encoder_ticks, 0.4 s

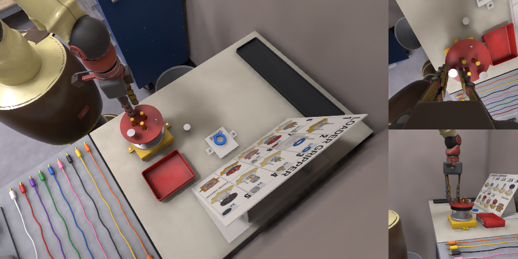R joints -4 -2 33 108 0 40 -37, 480 34 151, 1 0 -100, 66 -75 0, 29. Torso joints 255. Base. Camera 851 -189 784, -23 35 -91, 89 45 -5
2002,2028,2427,3278,2051,2498,1623,29,255,0,0,2048

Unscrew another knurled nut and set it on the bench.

2000,2027,2428,3278,2044,2498,2230,29,255,0,0,2048
